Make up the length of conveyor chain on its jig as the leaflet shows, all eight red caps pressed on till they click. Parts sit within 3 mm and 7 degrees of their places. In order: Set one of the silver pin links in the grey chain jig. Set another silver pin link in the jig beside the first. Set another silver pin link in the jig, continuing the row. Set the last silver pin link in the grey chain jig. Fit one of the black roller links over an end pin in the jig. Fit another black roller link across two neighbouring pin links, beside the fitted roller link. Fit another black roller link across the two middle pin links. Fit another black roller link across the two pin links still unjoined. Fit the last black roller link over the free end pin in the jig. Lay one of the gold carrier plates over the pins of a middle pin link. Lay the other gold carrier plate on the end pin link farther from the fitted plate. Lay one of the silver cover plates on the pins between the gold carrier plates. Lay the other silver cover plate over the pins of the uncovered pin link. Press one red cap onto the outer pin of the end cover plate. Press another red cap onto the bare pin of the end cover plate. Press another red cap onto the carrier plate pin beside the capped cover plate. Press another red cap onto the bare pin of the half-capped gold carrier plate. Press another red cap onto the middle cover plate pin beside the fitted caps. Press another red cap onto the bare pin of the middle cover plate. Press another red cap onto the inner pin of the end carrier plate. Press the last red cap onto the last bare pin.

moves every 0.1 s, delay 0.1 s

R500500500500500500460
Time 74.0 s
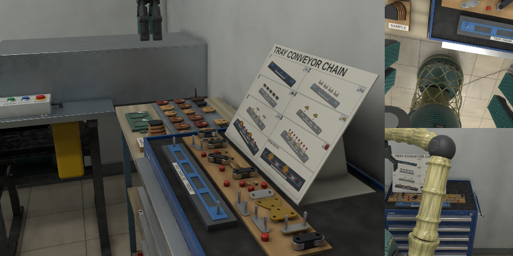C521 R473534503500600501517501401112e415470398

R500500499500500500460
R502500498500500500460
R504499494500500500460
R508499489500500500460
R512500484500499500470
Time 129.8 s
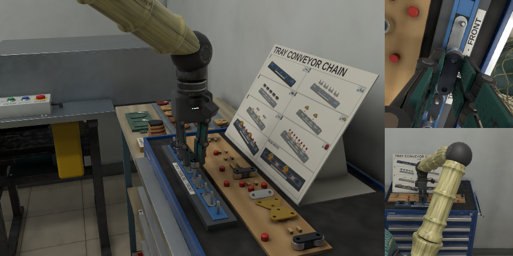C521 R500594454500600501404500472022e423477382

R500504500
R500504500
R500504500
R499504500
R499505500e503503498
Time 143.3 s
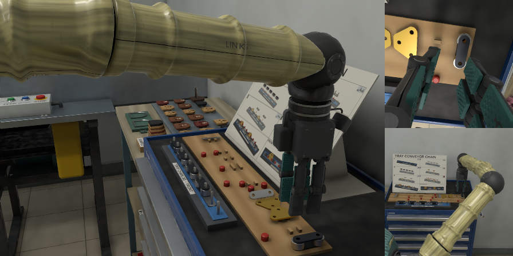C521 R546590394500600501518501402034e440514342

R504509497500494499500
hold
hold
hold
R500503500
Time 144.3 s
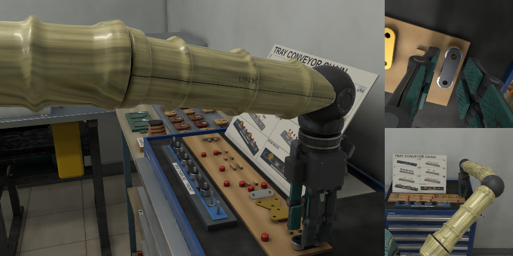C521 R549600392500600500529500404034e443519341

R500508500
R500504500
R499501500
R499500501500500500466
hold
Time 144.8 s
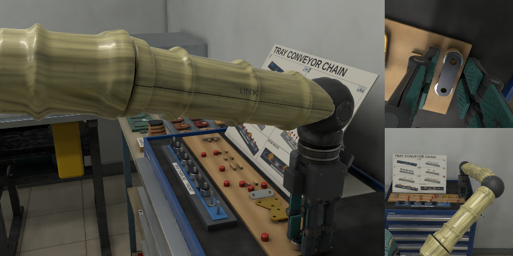C521 R549604392500600500529500404034e443520340

hold
hold
hold
hold
R499494501499501500500e499501498
R498487502500502500500e497497499
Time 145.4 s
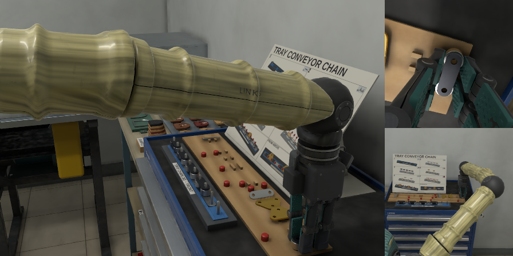C521 R549604392500600500529500404022e443520341

R493477505500507500500e493489500
R488470508500514500500
R481472513500522500500
R475479517500529500500
R469488522500536500500e482474504
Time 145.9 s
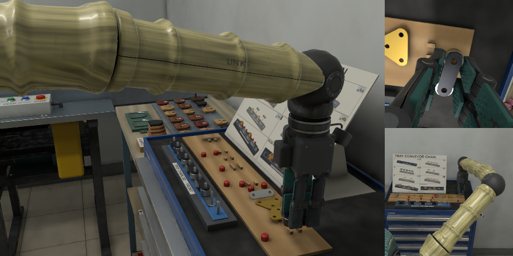C521 R544593395501600500508500400022e439513340

R464495524500541500500e482474506
R462499525500543501500e481473509
R462499525500544501500e481471513
R464499524500542500500e481470516
R467499523500539500500e482471518
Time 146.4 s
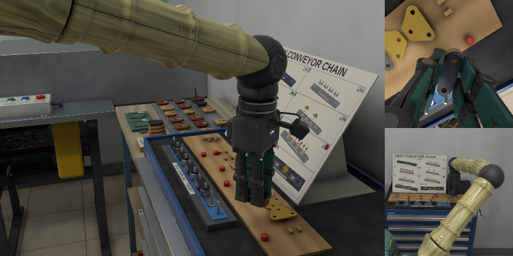C521 R525590407501600500437500422022e428498345

R472500519501533500500e485476517
R479502515501526500500e489482515
R486504510500518501500e494489511
R491505505500511501500
R496503503
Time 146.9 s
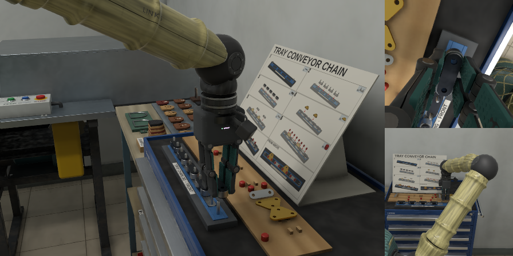C521 R512591417501600500406501467022e421486353

R499501501
R500500500500500500500
hold
hold
R500501501
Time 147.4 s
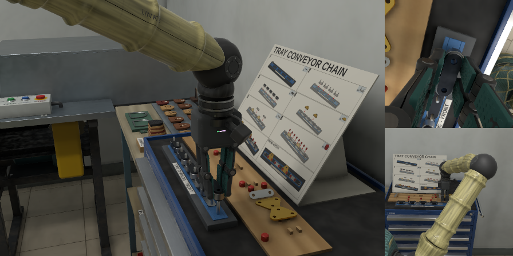C521 R511593417500600500404500471022e421486354

R500503501500501500500
R500504500
R500505500
R500505500
R500505500
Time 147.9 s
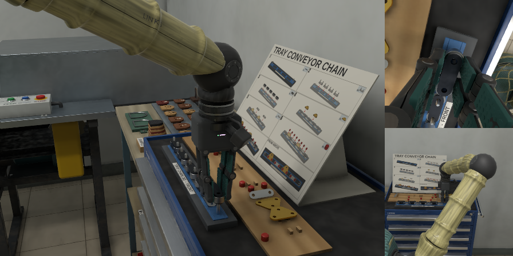C521 R511595417500600500404500472022e422486354

R500504501
R500504501
R500505500
R500505500
R500505500
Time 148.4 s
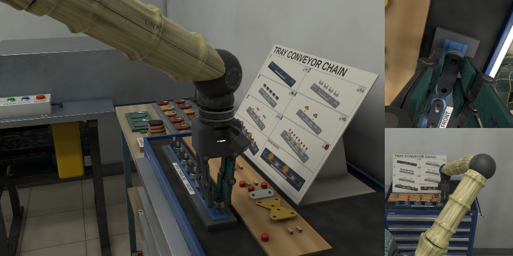C521 R511598417500600500404500472022e423487355

R500505500
R500505501e502503498
R500504501e502503498
R500504500e502502499
R500504500
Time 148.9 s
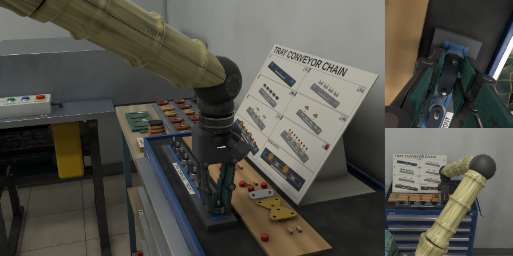C521 R511600417500600500404500472022e424488355

R500503501
hold
hold
R500500500
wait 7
R500500500500500500512
hold
hold
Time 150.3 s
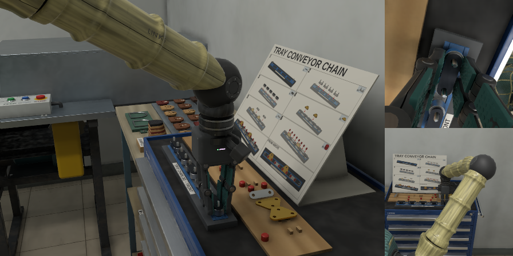C521 R511601417500600500404500472022e424488354

hold
hold
hold
R499495501
R499489501
R500481501
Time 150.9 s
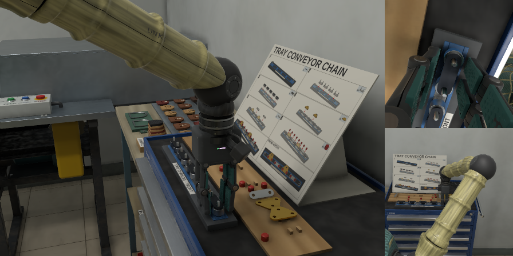C521 R511600417500600500404500472034e424488355

R500477500
R502482500499497500500e496499497
R505491500500492500500e502505494
R512498499500484500500e508510493
R518499499500476500514e514516492
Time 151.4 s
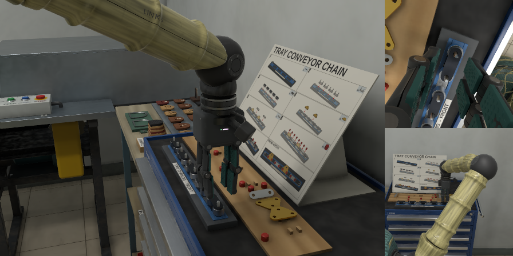C521 R512592417500600500407501464034e421487353

R523500499500467500500e519522490
R528500498500459500500e522526489
R531500497500454500500e524529491
R533501497500453500500e524529494
R532500498500454500500e523527498
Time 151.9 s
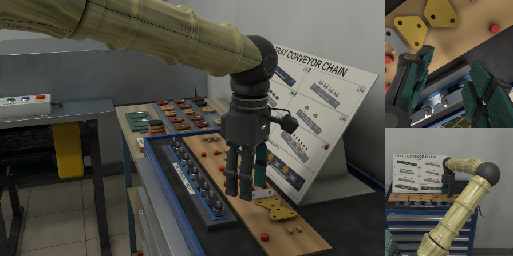C521 R527592416500600500454500411048e432499348

R530500498500456499500e521524500
R525502499500463499500e517521501
R520505499500470499500e514517502
R513507500500480500500e510512501
R507508500500488500500
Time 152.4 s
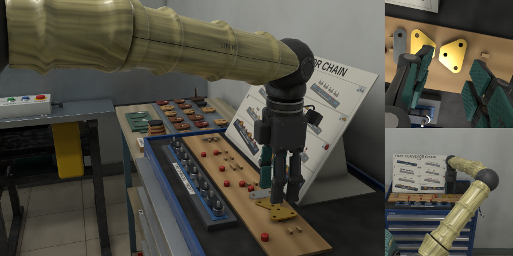C521 R541593414500600500521500402048e443512349

R503505500500494499500
hold
R499500501
hold
hold
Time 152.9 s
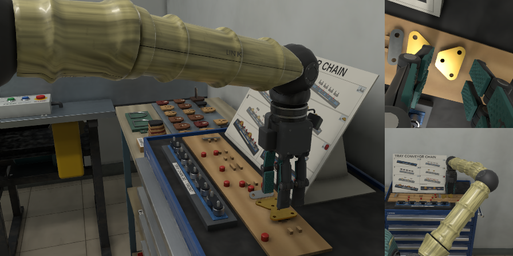C521 R542595414501600500529500404048e444514349

hold
R500503500
R500507500
R500512501
R500514501
R500514500
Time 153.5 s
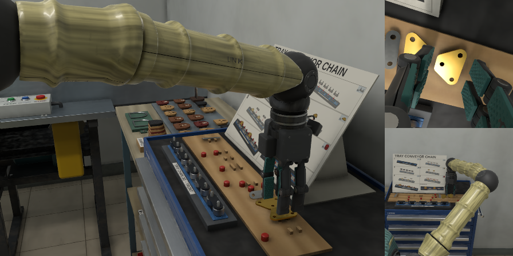C521 R542599414501600500529500404048e445515349

R500511500
R500507500
R499503501
R499501501
hold
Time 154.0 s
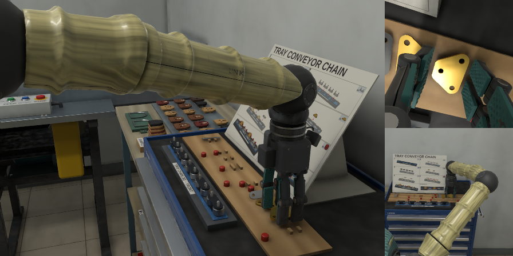C521 R543604414501600500529500404048e446516349

R500500500500500500460
R500500500500500500460
R500500500500500500460
R499499501499500500463
Re500502499
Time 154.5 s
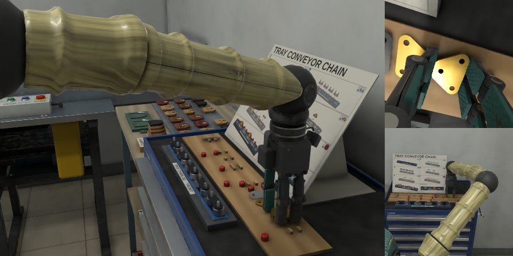C521 R543604414501600500529500404037e446516349

R500499501500500500500
R500500500
hold
hold
hold
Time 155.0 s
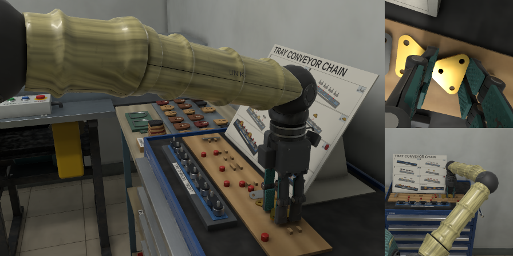C521 R543604414501600500529500404037e446517348

hold
R499494501500501500500
R498487502500503500500
R494478506500507500500
R488473510500513500500
R481476516500521500500e488480505
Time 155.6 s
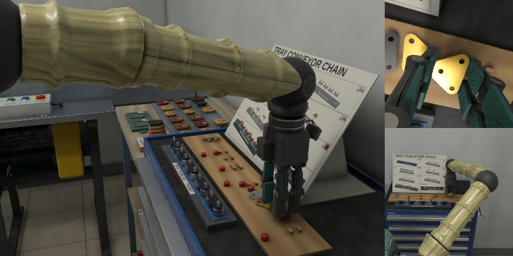C521 R541599415501600500523500403037e445514349

R475484520500529500500e488478508
R470492525500536500500e486474512
R466497529500541500500e485471517
R463499531500544501500e484469522
R462499532500546501500e482468526
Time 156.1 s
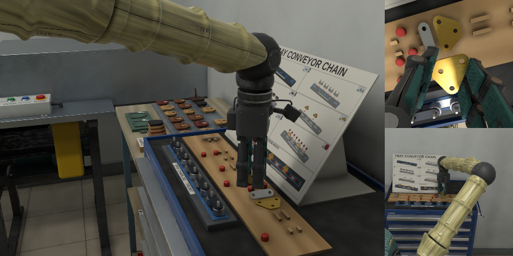C521 R527592427501600500466500406037e437500355

R464500530500543500500e482469527
R468500527500539500500e483472527
R474501522501532500500
R480503517501525500500
R486504510500517501500
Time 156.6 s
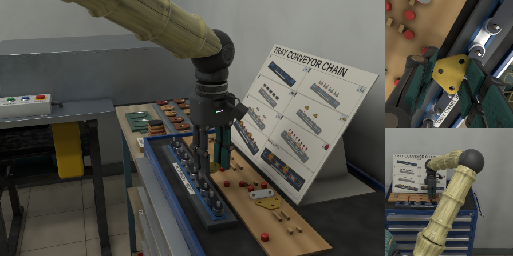C521 R509592442501600500411501455037e427484369

R492505506500510501500
R497503503
hold
hold
R500500500
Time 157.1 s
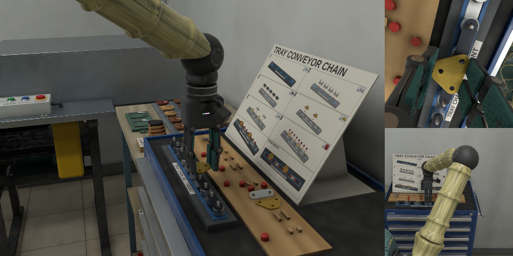C521 R505594445500600500404500471037e425481374

R500502500
R500504500
R499505500
R499505500
R500505501e503503499
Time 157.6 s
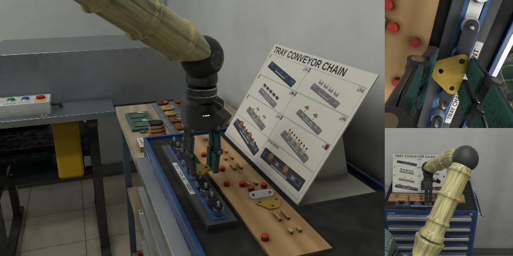C521 R505595445500600500404500471037e426481374

R500505501e503503498
R500505500
R500504500
hold
R500501501
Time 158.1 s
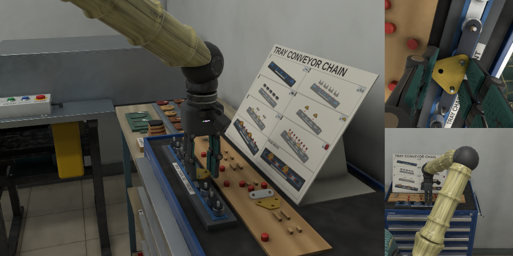C521 R505598445500600500404500471037e427482374

hold
hold
R499501500500501500511
hold
hold
hold
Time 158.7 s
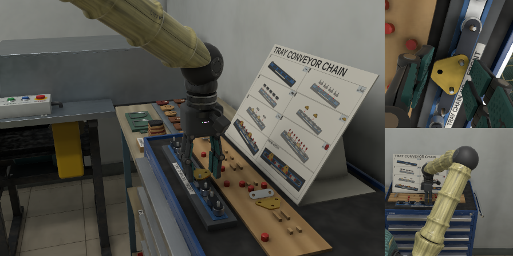C521 R505598445500600500404500472048e427482375

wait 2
R500494501
R501487500
R503478498
R508473495e494497493
R517475491500499500500e499502491
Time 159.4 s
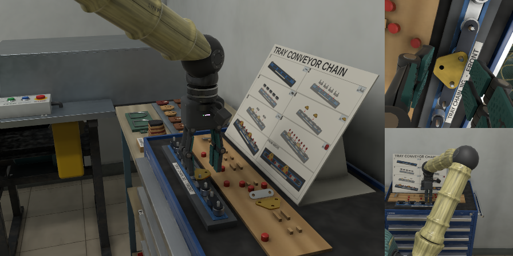C521 R505593445500600500404500472048e425481374

R525483485500499500519e505507492
R534492480500499500500e512512493
R541498476e517516495
R543505475500499500500e520519496
R542510476e522521497
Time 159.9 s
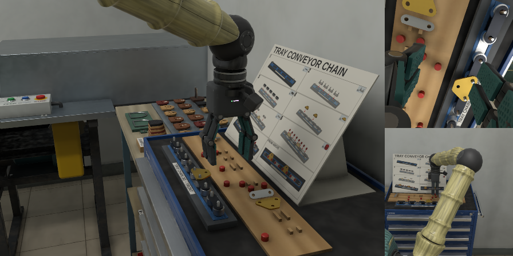C521 R521585436500600501405500470067e429485370

R536518479500499499500e521521498
R529524482e520520499
R520522488e515515500
R511516494e509509501
R504508498e504504501
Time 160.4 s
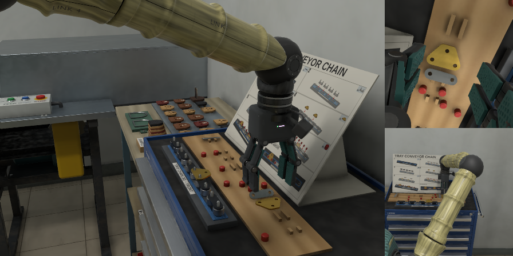C521 R539594425500600501405500469067e440496369

Re501501500
hold
hold
R500503501
R500508501
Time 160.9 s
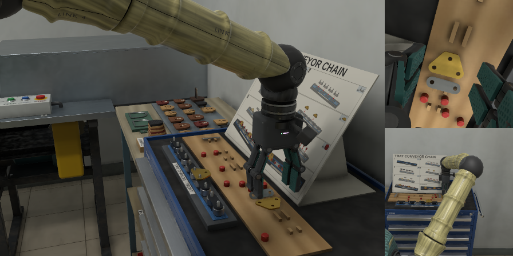C521 R540597424500600501405501469067e441498369

R499513500
R499515500
R500514500
R500512500
R499508500e503504499
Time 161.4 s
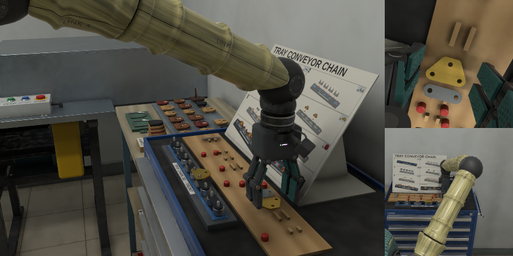C521 R540603425500600501405501469067e443499370

R500504500e502503498
R500501500e501501499
R500500501
R500500501499499500460
R500500501499499500460
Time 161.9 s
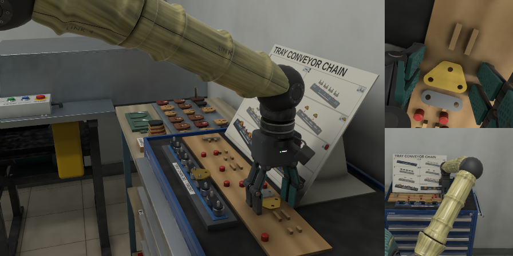C521 R540606424500600501405501469067e444500369

R500500501500500500460
R499501500500501500490
R499501500500500500490
R500501500500500500490
hold
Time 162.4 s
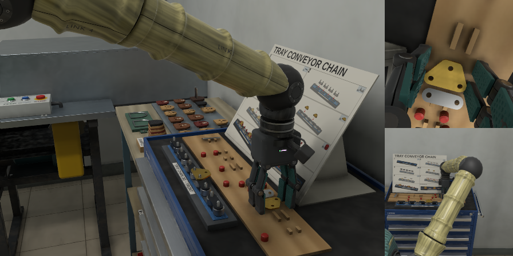C521 R540605425501600500405501469054e444500370

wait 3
R499495501
R498488502500498500500
R494476508500494500500e492493498
R489467514500490500500e490490498
R483465522500484500500e488487499
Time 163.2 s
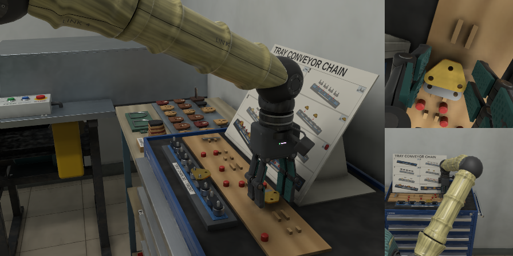C521 R539600426501600501406501465054e442498369

R477468530499478500500e489487501
R471479538499472500500e493491502
R467489544500467501500e496495503
R463497548500463501500e500499505
R461499551500461501500e503501507
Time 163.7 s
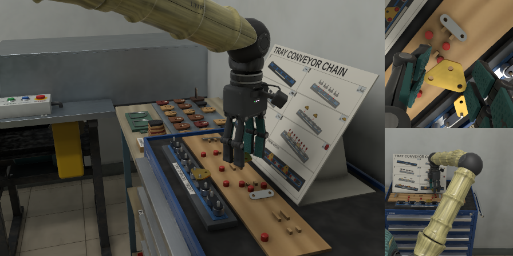C521 R525586443501600500431501427054e437492370

R460500552501461501500e505501509
R461501551501462501500e507502511
R465501546500465501500e508504512
R470502540500469501500e508505512
R475509532501475501500e509506511
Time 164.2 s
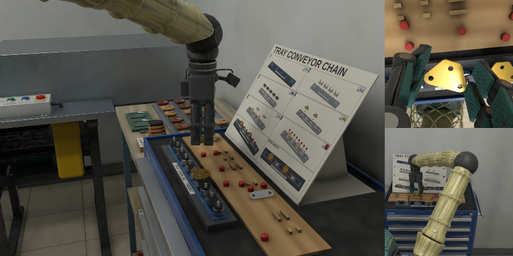C521 R504586470501600500496500400054e439493376

R481516525501481500500e510507510
R488516516500488500500e509507508
R493513510500493501500
R497508504
hold
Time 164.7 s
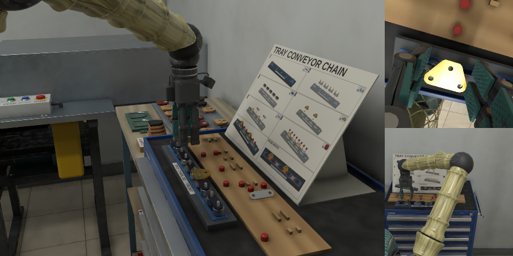C521 R495593482500600500528500404054e444496381

hold
hold
hold
R499501500500498499500
R499503500500497499500
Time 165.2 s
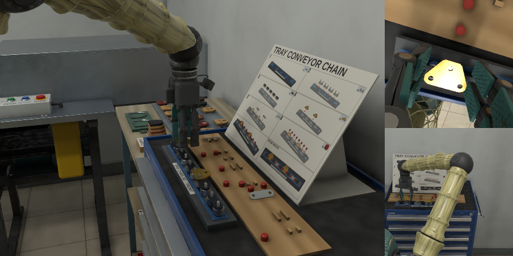C521 R495594482500600500529500404054e444496381

R499504500500498500500
R500505501
R500505501
R500505500
R500504500
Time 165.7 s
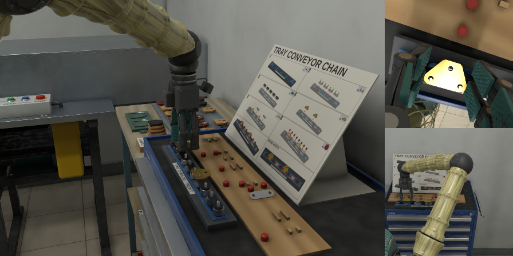C521 R495596482501600500532500405054e445497382

R500504500
hold
hold
hold
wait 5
R500500500500500500510
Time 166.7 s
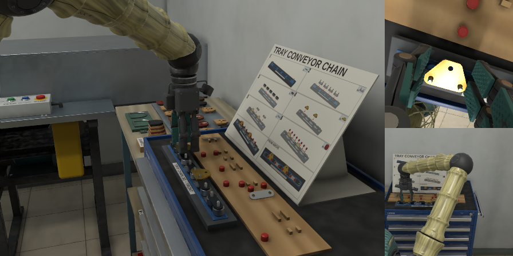C521 R495597482501600500531500405054e445497382

R500500500500500500508
hold
hold
R499499501
hold
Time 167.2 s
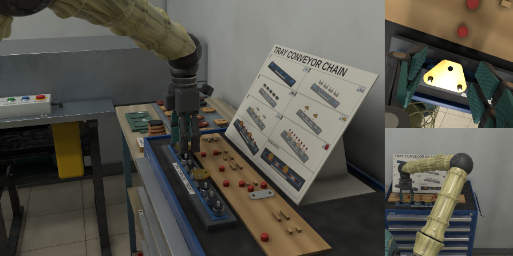C521 R495598482501600500531500405062e445497382

hold
R500500500
hold
R500497500
R500492500
R500487502499498500500
R502484504499495500500
